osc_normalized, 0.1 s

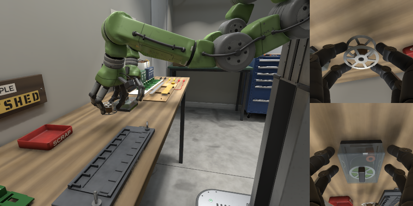R 570 -3 39, 1 33 -94, -100 3 0, 84, tips 18 -50 146, 18 50 147, -18 49 147, -18 -50 147. L 558 223 75, 31 -17 -94, 46 89 -1, 44, tips 19 30 146, 18 -30 146, -18 -24 145, -18 24 145. Base. Camera 265 746 267, 22 -93 -31, -97 -23 -1

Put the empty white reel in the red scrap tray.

[-0.008, -0.068, 0.091, 0.000, 0.000, 0.000, -0.37, 0.000, 0.000, 0.000, 0.000, 0.000, 0.000, 0.000, 0.000, 0.000, 0.000, 0.000, 0.000, 0.076, 0.083, -0.004, -0.001, -0.011, 0.110, 0.53, 0.000, 0.000, 0.000, 0.000, 0.000, 0.000, 0.000, 0.000, 0.000, 0.000, 0.000, 0.000, 0.000, 0.000, 0.000]
